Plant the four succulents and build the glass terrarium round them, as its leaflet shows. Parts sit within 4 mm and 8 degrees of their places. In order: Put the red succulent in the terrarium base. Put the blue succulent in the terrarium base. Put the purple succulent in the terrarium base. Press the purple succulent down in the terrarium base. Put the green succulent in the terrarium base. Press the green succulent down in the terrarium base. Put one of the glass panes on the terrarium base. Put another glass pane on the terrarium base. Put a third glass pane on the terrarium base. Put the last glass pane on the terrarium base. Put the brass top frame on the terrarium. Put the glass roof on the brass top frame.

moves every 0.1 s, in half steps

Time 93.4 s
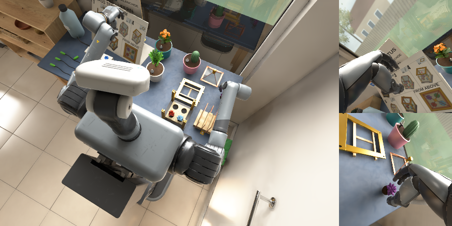C570 R590752377520598499464509593050t517514624i527580625m506580625r487540566e552706278 L433687446502593535468534412051t517487624i527420625m506420625r487460567e387695340

R500530498
R500520498
R500510500
hold
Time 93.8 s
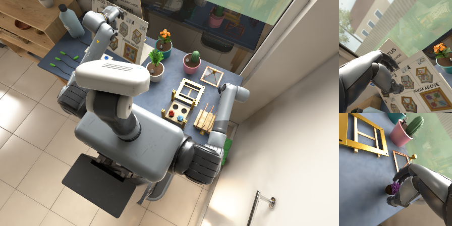C570 R590756377520598499464508593050t517514624i527580625m506580625r487540566e552706278 L433687446502593535468534412051t517487624i527420625m506420625r487460567e387695340

hold
hold
R500500500t500505500i500495500m500495500
R500502500
Ri500495500m500495500
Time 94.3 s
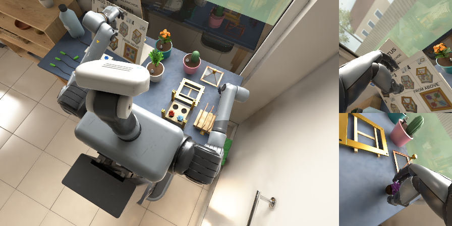C570 R590757377520598499464508593042t517517624i526576625m506576625r487540566e552706278 L433687446502593535468534412051t517487624i527420625m506420625r487460567e387695340

R500502500t499504500i500495500m500495500
Rt499504500i500495500m500495500
Rt500504500i500495500m500495500
Rt500505500i500495500m500495500
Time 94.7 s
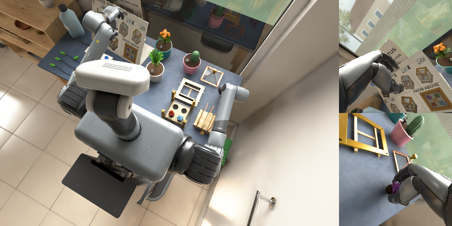C570 R590757378520598499464508593033t517521624i526571625m506571625r487540566e552706278 L433687446502593535468534412051t517487624i527420625m506420625r487460567e387695340

Rt500502500i499495500m500495500
Rt500503499i500498499m500499499
Rt501510498i500496499m500497499r500500498
R500496498t501516496i500495498m500495497r500500497
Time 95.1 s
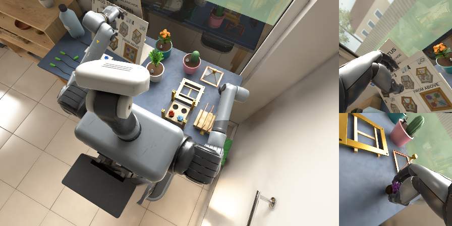C570 R590757377520598499464508593029t517524623i526569624m506569624r487540565e552706278 L433687446502593535468534412051t517487624i527420625m506420625r487460567e387695340

R496476498500498500500t501517496i499493498m500493497
R488452497500494500500i499491498m500492497r500500497
R467432492500486500500m500492498r500500497
R447422485500476500500
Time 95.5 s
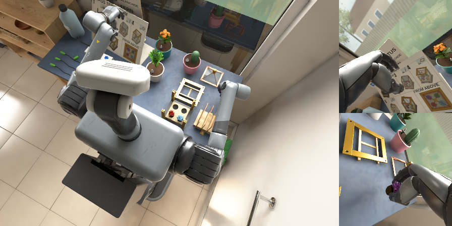C570 R585746376520598501457508590025t516526623i525568624m506568624r487540562e552706276 L433687446502594535468534412051t517487624i527420625m506420625r487460567e387695340

R431422480498468500500r500500497e497504486
R418428477498462500500
R412430476498458502500
R412432476498458502500r500501498
